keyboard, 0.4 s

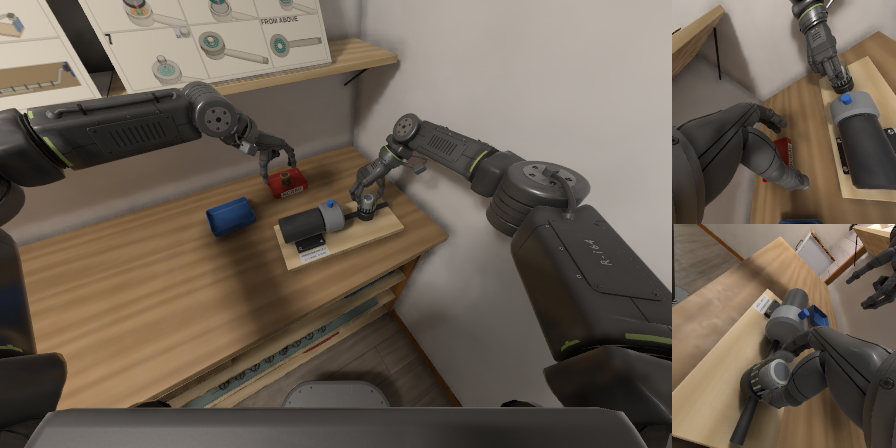R 92 450 467, 0 100 0, -96 0 -29, 49, tips 13 7 105, 20 68 106, 5 70 105, -9 34 55, -18 33 50. L -140 344 453, 0 100 0, -64 0 -77, 70, tips 13 2 105, 20 -81 105, 6 -80 105, -8 -34 56, -17 -33 50. Base. Head 0 50. Camera 545, 0 77 64, 100 0 0

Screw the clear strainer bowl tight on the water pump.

R> d1 e42 x18 thumb 1 16 -3 index 0 -9 -1 middle 0 -9 -2 ring 0 0 -3 little 1 0 -3 L> x1
